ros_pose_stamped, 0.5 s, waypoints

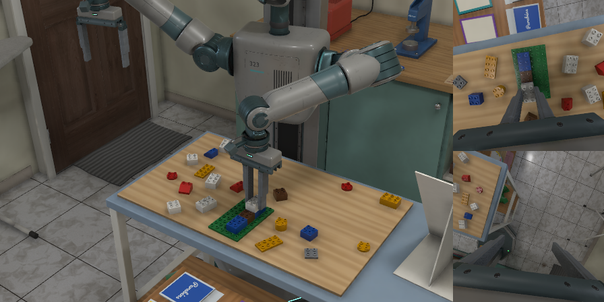R 419 -432 270, 0 0 -100, 0 -100 0, 128. L 660 155 52, 1 0 -100, -26 -97 0, 30. Base. Camera 1887 647 1009, -78 -36 -52, -41 91 -3
right_pose: {position: {x: 0.4192, y: -0.4324, z: 0.2699}, orientation: {x: -1.000, y: 0.000, z: 0.001, w: 0.001}}
right_gripper: {position: 0.1280}
left_pose: {position: {x: 0.6601, y: 0.1547, z: 0.0520}, orientation: {x: 0.991, y: -0.131, z: 0.004, w: 0.001}}
left_gripper: {position: 0.0303}
base: {forward: 0.0000, left: 0.0000, turn_left: 0.000}

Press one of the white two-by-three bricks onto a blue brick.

right_pose: {position: {x: 0.4207, y: -0.4320, z: 0.2699}, orientation: {x: -1.000, y: 0.000, z: 0.001, w: 0.001}}
left_pose: {position: {x: 0.6589, y: 0.1553, z: 0.0510}, orientation: {x: 0.991, y: -0.131, z: 0.000, w: 0.002}}
left_gripper: {position: 0.0503}
base: {forward: 0.0000, left: -0.0001, turn_left: -0.001}
